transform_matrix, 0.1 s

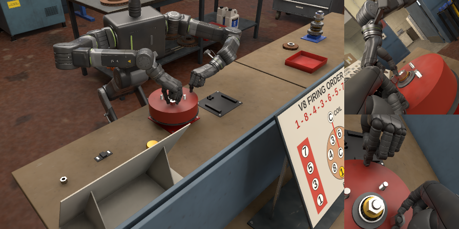R 530 -107 948, 0 -2 -100, 65 76 -2, 11, tips 15 29 124, 15 65 125, 7 45 62, -10 43 56, -22 42 51. L 491 23 938, 1 -48 -88, -2 88 -48, 0, tips 21 -44 81, 17 -48 125, 6 -44 74, -10 -40 66, -22 -39 60. Base. Camera 1424 -686 1639, -69 44 -58, 56 83 -3
right matrix: -0.762 0.647 0.000 0.530 0.647 0.762 -0.020 -0.107 -0.013 -0.016 -1.000 0.948; gripper: 0.011; thumb: 0.015 0.029 0.124; index: 0.015 0.065 0.125; middle: 0.007 0.045 0.062; ring: -0.010 0.043 0.056; little: -0.022 0.042 0.051
left matrix: -1.000 -0.021 0.015 0.491 -0.025 0.878 -0.478 0.023 -0.003 -0.478 -0.878 0.938; gripper: 0.000; thumb: 0.021 -0.044 0.081; index: 0.017 -0.048 0.125; middle: 0.006 -0.044 0.074; ring: -0.010 -0.040 0.066; little: -0.022 -0.039 0.060
base: 0.000 0.000 0.000

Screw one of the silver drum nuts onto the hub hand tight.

right gripper: 0.013; thumb: 0.015 0.027 0.124; index: 0.015 0.066 0.125; middle: 0.007 0.044 0.067; ring: -0.010 0.041 0.060; little: -0.022 0.040 0.055
left matrix: -1.000 -0.022 0.011 0.490 -0.025 0.884 -0.467 0.023 0.000 -0.468 -0.884 0.930; thumb: 0.022 -0.045 0.081; index: 0.017 -0.044 0.124
